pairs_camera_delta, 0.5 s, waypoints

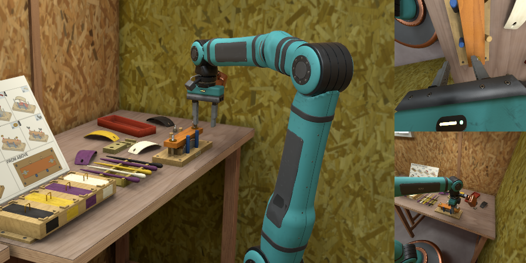R 24 -31 1941, -3 96 27, -92 -13 36, 50. Camera 590, 3 -96 -27

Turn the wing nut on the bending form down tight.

position x=-9 y=-10 z=+35 rotation rx=+0.0 ry=-8.8 rz=-2.4 grip=+1
